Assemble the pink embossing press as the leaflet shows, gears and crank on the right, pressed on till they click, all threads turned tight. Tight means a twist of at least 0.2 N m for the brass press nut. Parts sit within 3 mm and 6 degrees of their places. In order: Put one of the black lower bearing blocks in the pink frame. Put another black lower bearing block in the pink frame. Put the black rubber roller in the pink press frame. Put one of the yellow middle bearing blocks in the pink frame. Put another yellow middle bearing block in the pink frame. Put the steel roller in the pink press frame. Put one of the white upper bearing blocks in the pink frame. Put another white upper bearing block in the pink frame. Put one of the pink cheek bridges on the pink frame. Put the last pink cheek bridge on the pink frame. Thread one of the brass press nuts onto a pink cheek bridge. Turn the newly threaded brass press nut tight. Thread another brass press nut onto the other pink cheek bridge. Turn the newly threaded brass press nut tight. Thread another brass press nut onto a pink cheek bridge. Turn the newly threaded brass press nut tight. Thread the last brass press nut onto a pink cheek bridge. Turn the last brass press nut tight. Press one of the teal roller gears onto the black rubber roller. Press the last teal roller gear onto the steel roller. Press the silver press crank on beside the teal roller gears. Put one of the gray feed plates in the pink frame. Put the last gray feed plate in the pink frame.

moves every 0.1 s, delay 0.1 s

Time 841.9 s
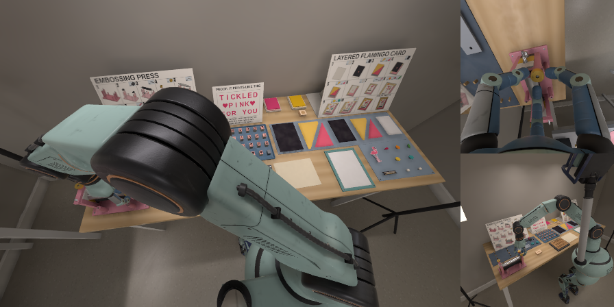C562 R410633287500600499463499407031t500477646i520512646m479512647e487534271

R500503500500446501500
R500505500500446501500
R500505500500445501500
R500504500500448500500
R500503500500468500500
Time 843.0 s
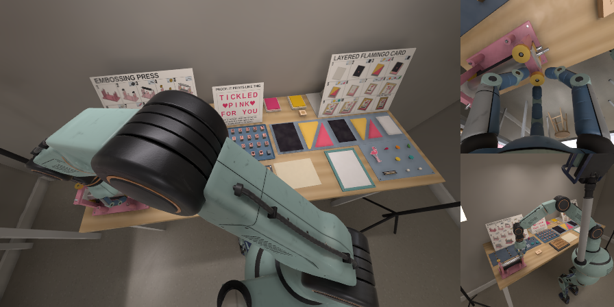C562 R410636287500600499566499425030t500477646i520511647m480511647e486535271

R500500500500501500500t500504500i496498500m505498500
R500500500500503500500t500504500i496497500m505497500
R500500500500507500500t500499500i496497500m500499500
R500500500500518500500t500503499i496498498m505497498
R500501500500529500500t500512494i486493492m515491491
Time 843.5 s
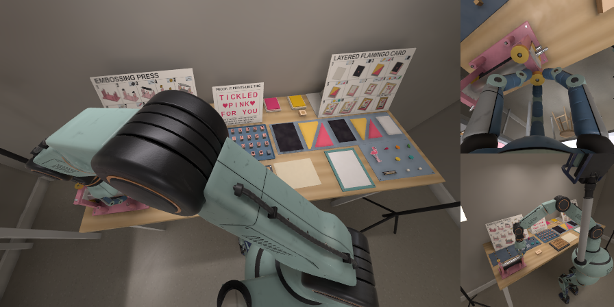C562 R410636287500600499555499417022t500481647i516508647m483510647e486535271

R500501500500539500500t500517492i481491488m520488488
R500500500500547499500t500515492
R500499500500550499500t500515492i481490488m519488488
R500499500501550499500t500517491i478489486m522487486
R500499500501551499500t500519490i476487484m524486484
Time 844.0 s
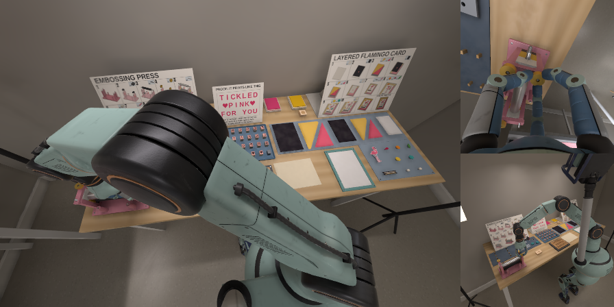C562 R410636287500600499474499403018t500484646i515508646m485509646e486535271

R500499500500552499500t500520489i475487483m525485483
R500499500500552500500i474487483
R500499500500552500500
R500499499500551499500
R500499500500551499500
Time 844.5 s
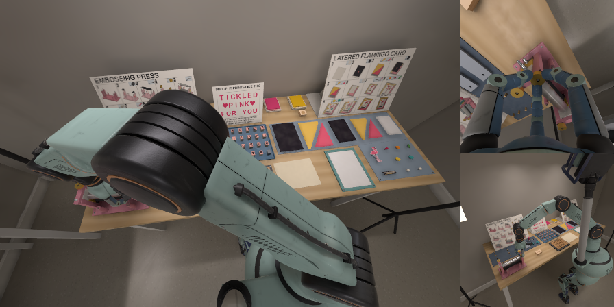C562 R410636287500600499406500466018t500484646i515508646m486508646e486535271

R500499500500552499500
R500499500500548500500
R500499500500529500500
R500499500500510500500
Rt500517491i477489485m521488486
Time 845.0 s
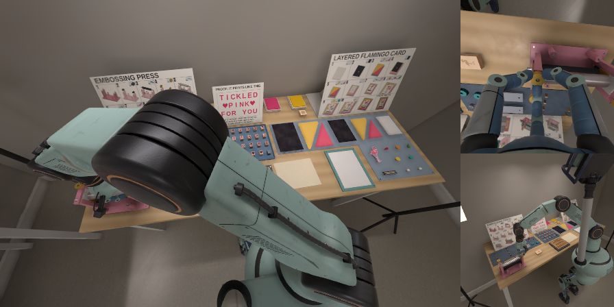C562 R411636287500600499405500530018t500484646i515508646m486508646e486535271

Rt500514493i481491489m517491490
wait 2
R499499500
hold
Rt500515492i480491488m518490489
Rt500517491i477489486m521488487
Rt500519490i475488484m523487485
Rt500520489i474487483m524487484
R500498500500504500500t500529481i464482470m534481472
R500498500500512500500t500534476i460479462m539478464
R499498500500516500500t500532477i461479464m537479466
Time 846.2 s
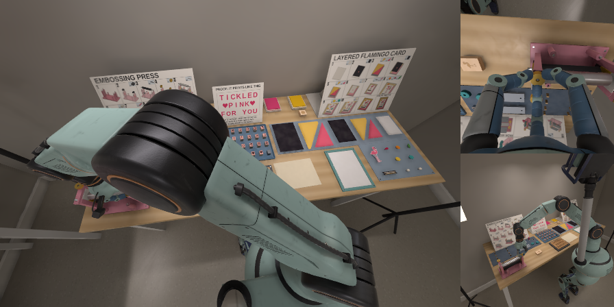C562 R411636287500600499407500538017t500484646i515508646m486507646e486535271

R499498500500517500500t500532477i461479463m538479465
R499498499500518500500t500533476i459478461m539479463
R499498500500518500500i459478460
R499498500500518500500
R499498500500518500500
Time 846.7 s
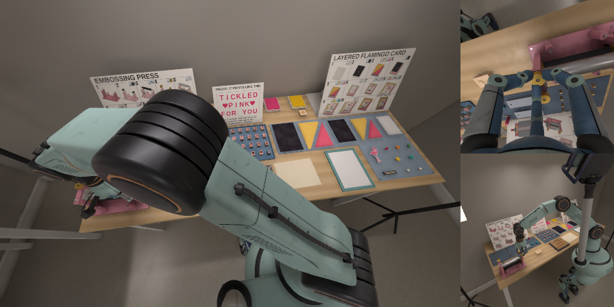C562 R411636287500600499422501563016t500485645i515508646m486507646e486535271

R499498500500518500500
R499498500500518500500
R499498500500518500500
R499498500500518500500
R499498500500514500500
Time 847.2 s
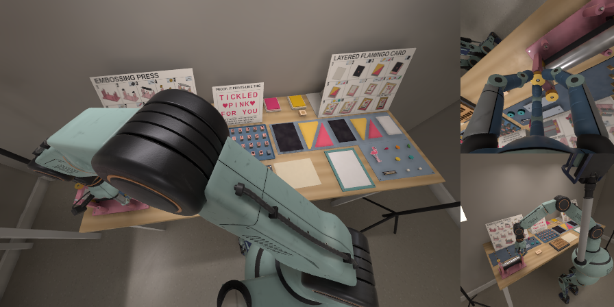C562 R411636287500600499450501587016t500485645i515508646m486508646e486535271

R499498500500507500500
hold
hold
R498498500500507500500
R498498500500513500500
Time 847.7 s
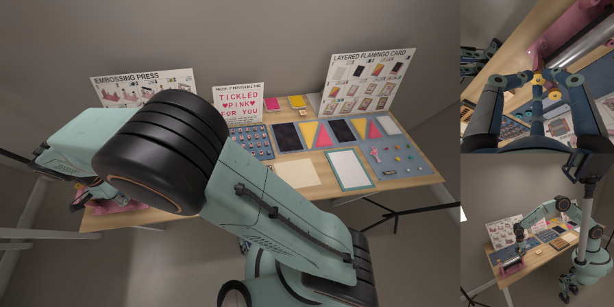C562 R411636287500600499459501591016t500485645i516507646m487508646e486535271

R499498500500516500500
R498498500500516500500
R498498501500516500500
R498498500500515500500
R498498500500510500500t501533476i456482460m536477464
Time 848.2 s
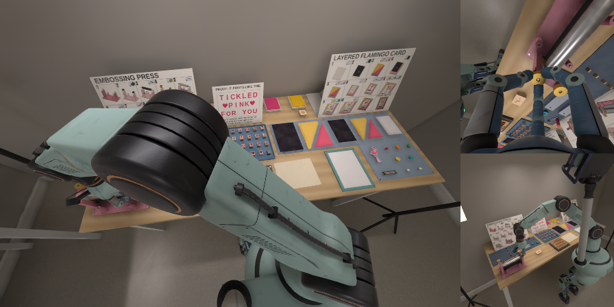C562 R411636287500600499485501599017t500485645i517505646m489510645e486535271

R498498501
Rt501533476i456484460m535474464
hold
R500498501500501500500t501533476i457485461m537473462
R500498501500506500500
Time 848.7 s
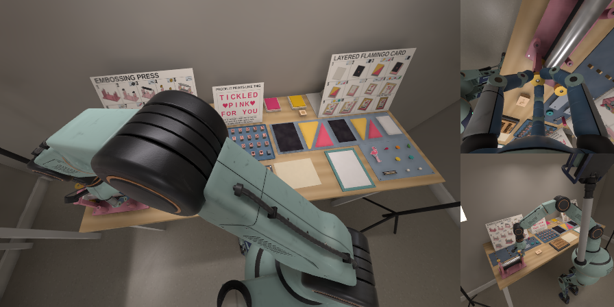C562 R410636286500600499490501599016t500485645i515504645m487511646e486535271

R500498501501512500500
R500498501501516500500t501532476i457486461m536472462
R500498501500515500500t501532477i456487461m535470462
R500498502500509500500
R501498502500504500500t501531478i456489462m534468462
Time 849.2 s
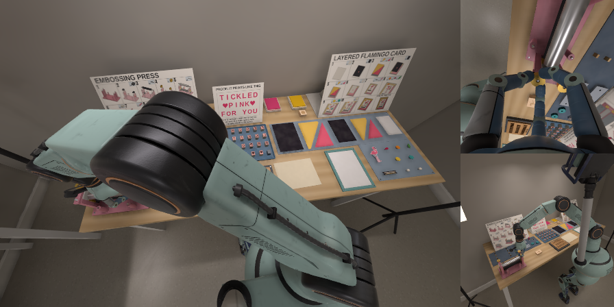C562 R410636286500600499512501599016t500486644i515502645m489513646e486535271

Rt501532478i456491462m534467462
Rt501532477i455491461
Rt501525484i461490469m531473470
Rt500509496i486496494m511490494
Rt500499500i501500500m499500500
Rt500497500i502502500m497501500
Rt500496499i503503499m496502499
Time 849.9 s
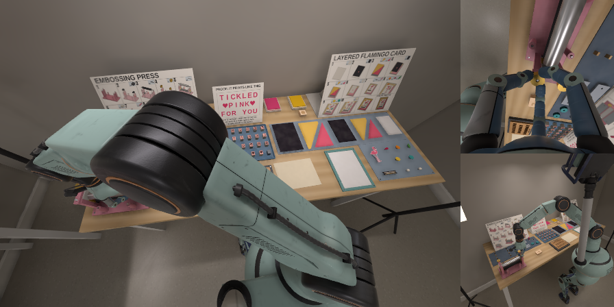C562 R410636287500600499513501599020t500483646i518502646m488514646e486535271

Rt500490500i508509500m489503500
R500500500t500488501i509510501m490501501
Rt500493501i505509501m492499501
Rt500498501i501505501
hold
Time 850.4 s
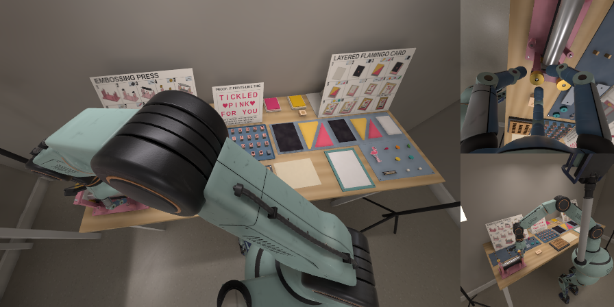C562 R410636287500600499513501599040t500471646i525512646m477515646e486535271

hold
Rm499500500
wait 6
Rt500503499i496498499m503498499
R500500500500499500500t500511496i486493494m513492494
R500500500500495500500t500504499i494497498m506496498
R500499500500490501500t500511496i486492494m514492494
R500498500500480501500t500495503i507504504m493504504
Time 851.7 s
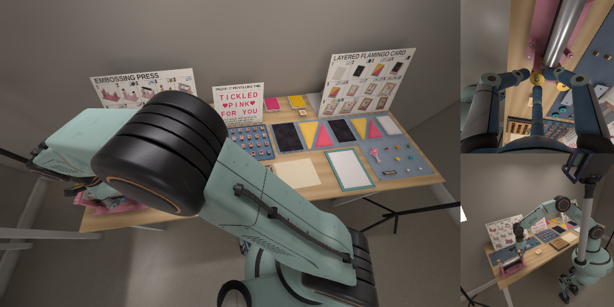C562 R410636287500600499508501600024t500479644i517510644m483510643e486535271

R500497500500469500500i508504504m492505504
R500500499500464500500t500492503i510505504m490506504
R500503500500466500500t500497501i504502501m496502501
R500503500500479500500i500500499
Ri499499499m501499499
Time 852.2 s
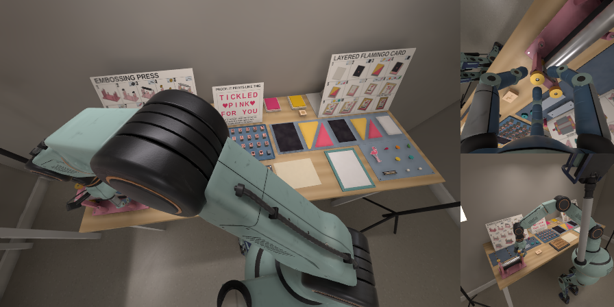C562 R410636287500600500455500589038t500474647i524514647m476514647e486535271

hold
hold
Rt500506499i496498500m504498500
hold
Rt500506500i496498500
R500500500500502500500t500504500i496498500m504498500
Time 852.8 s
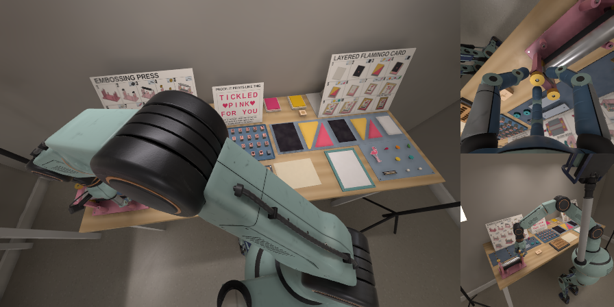C562 R410636287500600499453500588031t500478646i521512647m479512646e486535270

R500501500500508500500t500504500i496498500m504498500
R500501500500514500500t500505500i496498500m504498500
R500501500500516500500t500499500i496498500m504498500
R500500500500515500500t500501500i499500500m501500500
R500501501500509500500t500515493i482490490m517490490
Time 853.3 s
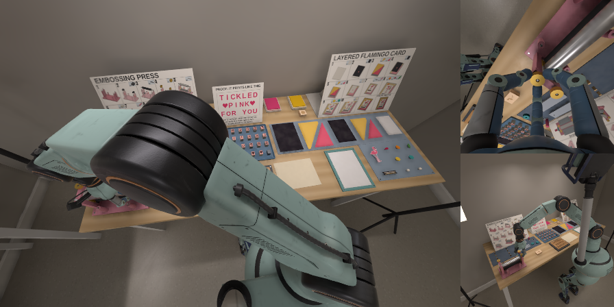C562 R410636287500600499471501596022t500481647i516509647m484510647e486535271

Rt500528483i468482475m531481476
R500500500500501500500t500528483i468482475m530481476
Rt500530480i466481471m533480472
Rt500532478i463480466m536478467
Rt500527483i467483474m531481475
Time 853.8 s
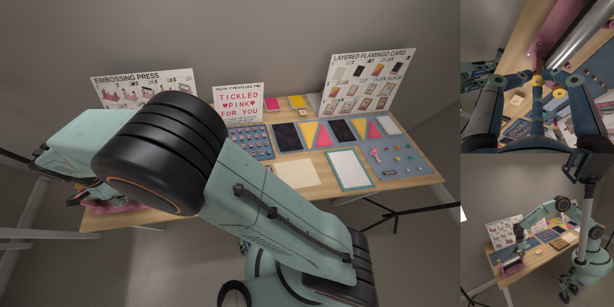C562 R410636286500600499477501597017t500484646i515507645m486509646e486535271

R500499501500504500500t500530480i465481470m534479470
R500499501500509500500t500533477i462479465m538477465
R500499501500512500500t500534475i460479462m539476462
R501499501500511500500
R501499501500507500500i460481463m538475462
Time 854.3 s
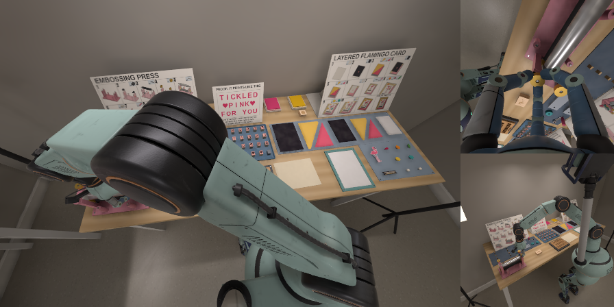C562 R410636287500600499490501600016t500485645i515505645m486510645e486535271

hold
hold
R500499501500504500500i459483463m536473462
R500499501500509500500
R500499501500511500500
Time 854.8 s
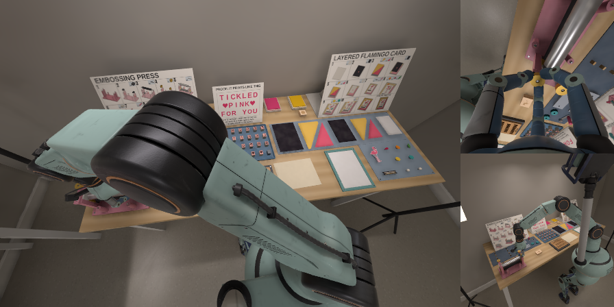C562 R410637287500600499501501600016t500485645i515504645m487511645e486535271

R500499501500511500500t500533476i458485463m535472462
R500499501500507500500
hold
Ri457488463m534469463
hold
Rt500526484i464487472m531476472
Rt500510496i486496494m511490494
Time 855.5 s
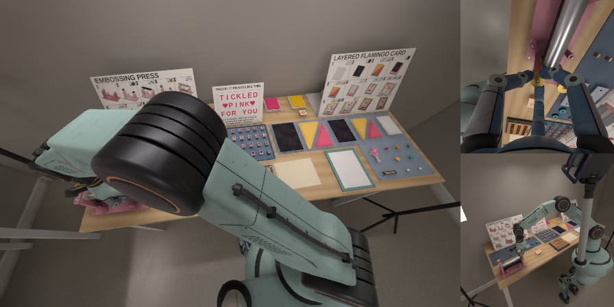C562 R410637287500600499511501599016t500485645i516503645m488512645e486535271

Rt500499500i501500500m499500500
Rt500497500i502502500m497501500
Rt500496499i503503499m496502499
Rt500490500i507508500m490503500
Rt500489500i508510501m490502501
Rt500493501i505507501m493501501
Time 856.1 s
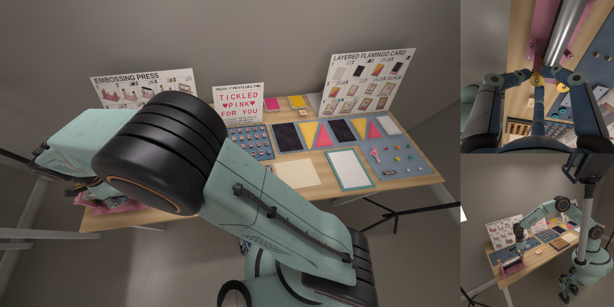C562 R410636287500600499511501599031t500476646i521508645m481514645e486535271

Rt500498501m497499501
Ri500501501
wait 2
Ri499501500
Rt500501500i498500500
Rt500506498i492496497m507496498
R500499500500499500500t500504500i497498500m503498500
R500499500500496500500t500508497i490494496m510494496
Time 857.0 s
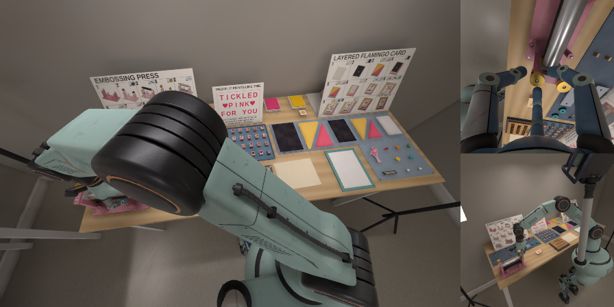C562 R410636287500600499511501599033t500475646i521512646m479512646e486535271

R500498500500491500500t500499501i501501501m499500501
R500499500500480500500t500499501m498501501
R500499500500472501500i505503502
R500499500500479501500i502501501
hold
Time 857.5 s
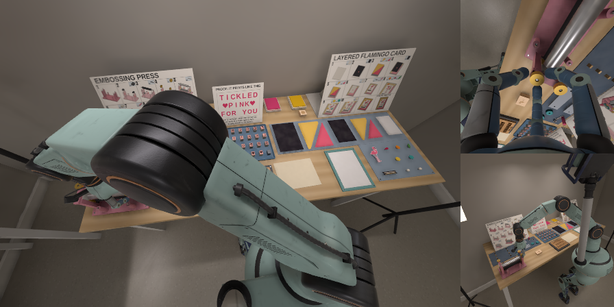C562 R410636287499600499480501598032t500476647i521512646m480512646e486535271

R500500500
hold
Rt500505500i496497500m504498500
hold
Rt500506500i495497500m504498500
Rt500506500i495498500m504498500
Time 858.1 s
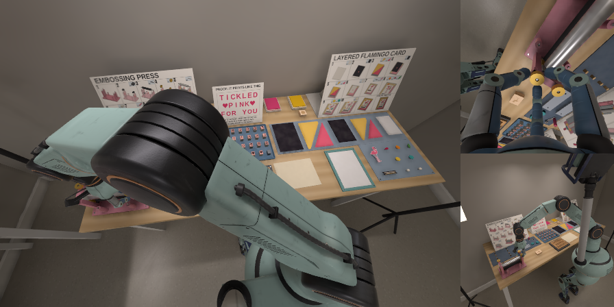C562 R410636287499600499477501597025t500480647i518510647m482510646e486535271

Rt500501500i495498500m504498500
R500500500500501500500i499500500m504497500
R500500500500502500500t500515492i483490489m517490490
R500500500500506499500t500529482i468481474m531482475
R500500500500511499500t500532480i465480470m534480470
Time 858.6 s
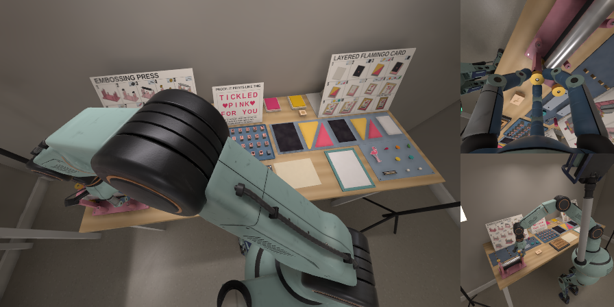C562 R410636287500600499480501598019t500482647i515508646m485509647e486535271

R500500500500513500500t500527484i468483476m530482476
R501499500500513500500t500529481i465482471m533479471
R500499501500513500500t500531479i463482468m534477468
R500499501500513500500t500532478i460482465m535475465
R500499500500508500500t500534476i458483462m536474462
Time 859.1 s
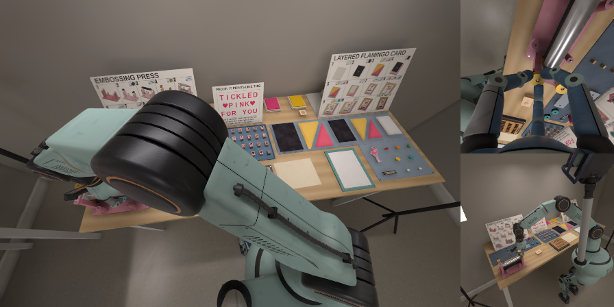C562 R410636287500600499503501600016t500484646i516504645m488511645e486535271

Rm536473462
Ri457484462m535472462
Ri457485462m535471462
R500499501500501500500
R500499501500504500500
R500499501501508500500i456486462m535470462
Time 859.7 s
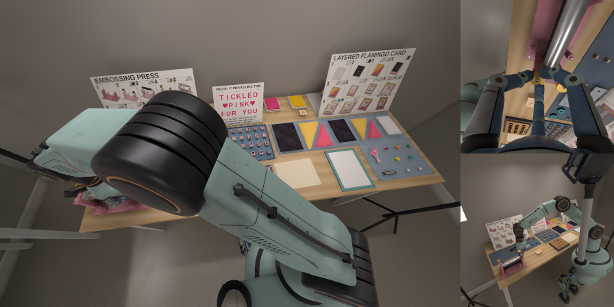C562 R410636287500600499509501600016t500485645i516504645m488511645e486535271

R500499501501510500500
R500499501500510500500
R501499501500507500500i456488462m534469461
hold
Rt501534476i455490462m533467460
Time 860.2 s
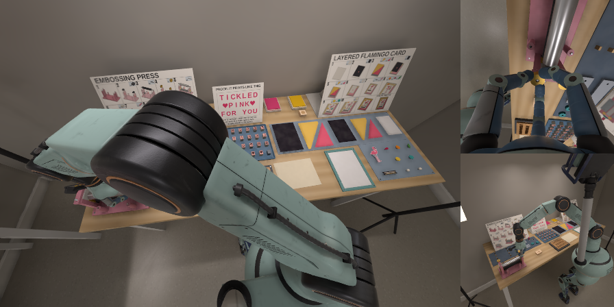C562 R410636287500600499523501597016t500485645i516502645m489512645e486535271

hold
R501499501500501500500
R501499501500505500500
R501499501500508500500t501534476i455491462m533466459
R501499501500510500500
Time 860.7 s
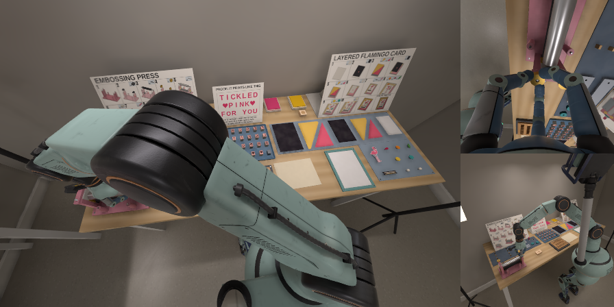C562 R410636287500600499527501596016t500485645i515503645m488512645e486535271

R501499500500510500500t501534476i454492463
Rt501534476m532466460
Rt501534476i454493463m532465460
Rt501534476i454493462
Rt502533476m532465459
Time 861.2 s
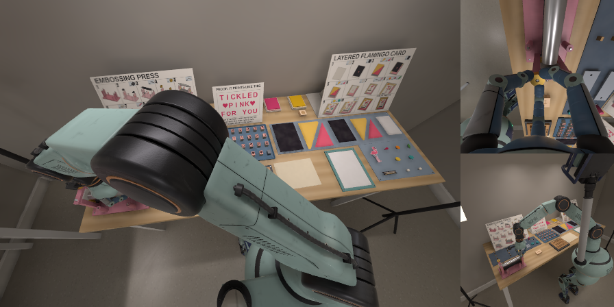C562 R410636287500600499536501593016t500485645i515504645m487511645e486535271

Rt501527483i460491470m530471468
Rt500510496i486496494m511490494
R501499500t500499500i501500500m500501500
Rt500497500i502502500m498501500
R501499500500501500500t500495500i503503500m496502500
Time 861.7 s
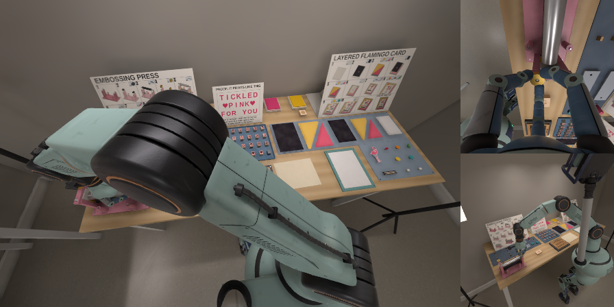C562 R410636287500600499536501593020t500483646i517504646m487513646e486535271

Rt500490500i507508500m490503500
R500500500t500490500i508510500m490502500
Rt500494500i506508500m493501500
Ri502504500m497499500
Rm499499501
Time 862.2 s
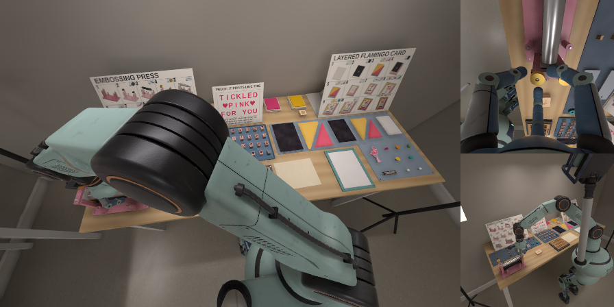C562 R410636287500600499537501593040t500472646i525514646m477515646e486535271

Ri499500501
hold
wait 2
R500492501t500503501i497498500m502498500
R500485503500503500500t500505499i492496497m508496497
R499487512500513500500t500502500i498499500m502499500
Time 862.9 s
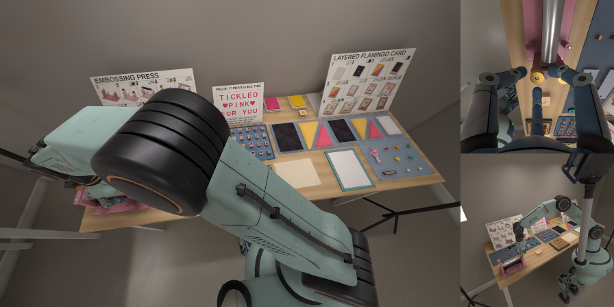C562 R410632287500600499538501592035t500474647i522513647m478513646e487533270

R497495521500523499500
R496501526500527499500i502501501m498501501
R496504525500527500500
R498508516500518500500
R500511507500507500500
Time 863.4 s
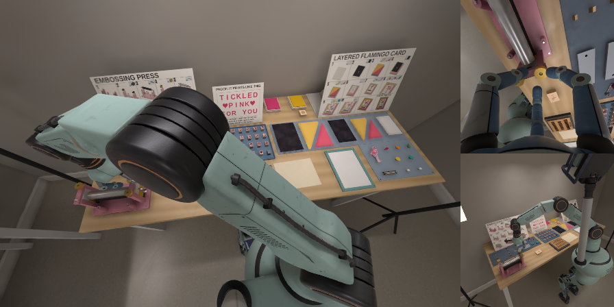C562 R409633298500600499573501568034t500475646i521513647m479512647e485538275

R500509501
R500507499501500500500
hold
R500501500500500500500
hold
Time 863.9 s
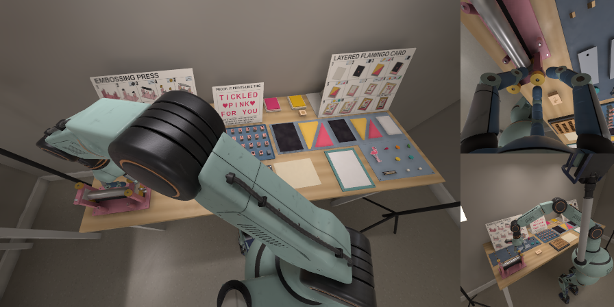C562 R409636299500600499574501567034t500475646i521513647m479513647e485539276

hold
R499500500t500504500i496497500m504497500
R499499500
Rt500504500i496497500m504497500
R500500500500501500500t500504500i495498500m505498500
R500500500t500504500i495498500m504498500
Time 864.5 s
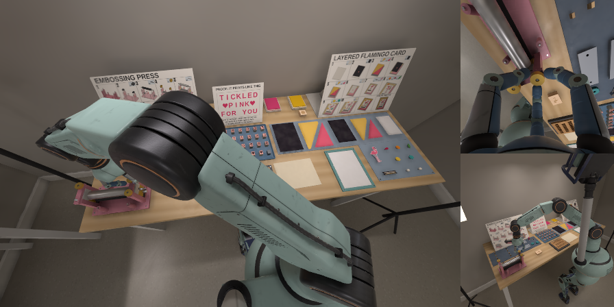C562 R408635299500600499574501567025t500479646i518510647m482510647e485540276

R500500500500501500500t500504500i495498500m502499500
R500500500500506500500t500504500i500500499m500500499
R500500500500511500500t500506497i490494495m510494495
R500500500500513500500t500520489i473485481m528484481
R500500500500513500500t500531479i460478465m540476465
